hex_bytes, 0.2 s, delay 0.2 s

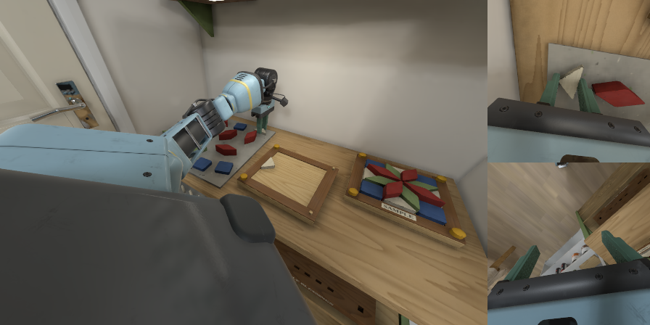R 293 141 -111, 0 100 0, -37 0 93, 110. L 82 356 686, 1 100 1, -60 1 -80, 32. Base. Head 68 39. Camera 1202, 0 63 78, 100 0 0

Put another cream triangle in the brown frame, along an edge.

8008008008008008000008C88ED706800800800FFE800800800800800
